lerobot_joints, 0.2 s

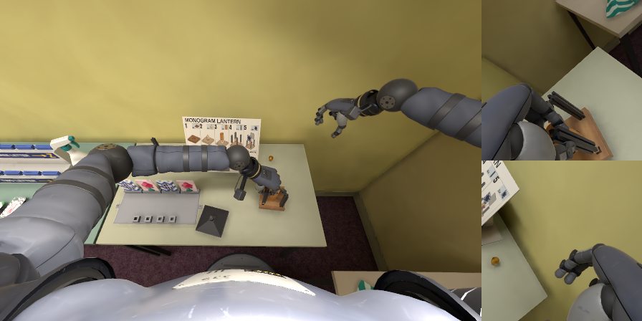R joints 85 63 -97 99 80 -43 9, 575 -281 291, 0 0 -100, 87 50 0, 55, tips 15 12 124, 24 82 126, 7 82 125, -10 40 66, -21 39 59. L joints 59 20 -93 96 71 -44 -21, 391 -82 134, 1 -1 -100, 8 100 -1, 2, tips 15 -35 124, 16 -59 125, 7 -45 63, -10 -42 56, -22 -42 51. Torso joints 786. Base. Camera 121 2 757, 55 2 -84, 4 -100 0
{"right_j1.pos": 85.3, "right_j2.pos": 63.4, "right_j3.pos": -96.5, "right_j4.pos": 99.4, "right_j5.pos": 80.4, "right_j6.pos": -43.1, "right_j7.pos": 9.4, "right_grip.pos": 57, "right_thumb_x.pos": 15.0, "right_thumb_y.pos": 11.7, "right_thumb_z.pos": 124.4, "right_index_x.pos": 24.0, "right_index_y.pos": 81.6, "right_index_z.pos": 125.6, "right_middle_x.pos": 6.6, "right_middle_y.pos": 81.6, "right_middle_z.pos": 125.0, "right_ring_x.pos": -9.7, "right_ring_y.pos": 40.0, "right_ring_z.pos": 66.1, "right_little_x.pos": -21.1, "right_little_y.pos": 39.4, "right_little_z.pos": 59.5, "left_j1.pos": 58.6, "left_j2.pos": 19.9, "left_j3.pos": -93.1, "left_j4.pos": 95.8, "left_j5.pos": 71.4, "left_j6.pos": -44.0, "left_j7.pos": -21.3, "left_grip.pos": 3, "left_thumb_x.pos": 15.1, "left_thumb_y.pos": -34.6, "left_thumb_z.pos": 123.9, "left_index_x.pos": 15.8, "left_index_y.pos": -58.6, "left_index_z.pos": 125.0, "left_middle_x.pos": 7.0, "left_middle_y.pos": -45.5, "left_middle_z.pos": 62.7, "left_ring_x.pos": -10.1, "left_ring_y.pos": -42.4, "left_ring_z.pos": 56.0, "left_little_x.pos": -21.8, "left_little_y.pos": -41.5, "left_little_z.pos": 51.1, "t1.pos": 786.1, "forward.pos": 0.0, "left.pos": 0.0, "turn_left.pos": 0.0}

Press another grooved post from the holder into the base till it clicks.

{"right_j1.pos": 85.3, "right_j2.pos": 63.4, "right_j3.pos": -96.5, "right_j4.pos": 99.4, "right_j5.pos": 80.4, "right_j6.pos": -43.1, "right_j7.pos": 9.4, "right_grip.pos": 57, "right_thumb_x.pos": 15.0, "right_thumb_y.pos": 11.7, "right_thumb_z.pos": 124.4, "right_index_x.pos": 24.0, "right_index_y.pos": 81.8, "right_index_z.pos": 125.6, "right_middle_x.pos": 6.6, "right_middle_y.pos": 81.1, "right_middle_z.pos": 124.9, "right_ring_x.pos": -9.8, "right_ring_y.pos": 40.0, "right_ring_z.pos": 66.2, "right_little_x.pos": -21.7, "right_little_y.pos": 39.4, "right_little_z.pos": 58.9, "left_j1.pos": 58.0, "left_j2.pos": 19.7, "left_j3.pos": -93.2, "left_j4.pos": 94.4, "left_j5.pos": 72.4, "left_j6.pos": -43.5, "left_j7.pos": -22.8, "left_grip.pos": 0, "left_thumb_x.pos": 16.7, "left_thumb_y.pos": -48.5, "left_thumb_z.pos": 119.3, "left_index_x.pos": 17.8, "left_index_y.pos": -45.6, "left_index_z.pos": 120.2, "left_middle_x.pos": 6.9, "left_middle_y.pos": -45.5, "left_middle_z.pos": 62.5, "left_ring_x.pos": -10.2, "left_ring_y.pos": -42.7, "left_ring_z.pos": 55.7, "left_little_x.pos": -21.2, "left_little_y.pos": -40.7, "left_little_z.pos": 51.9, "t1.pos": 786.1, "forward.pos": 0.0, "left.pos": 0.0, "turn_left.pos": 0.0}
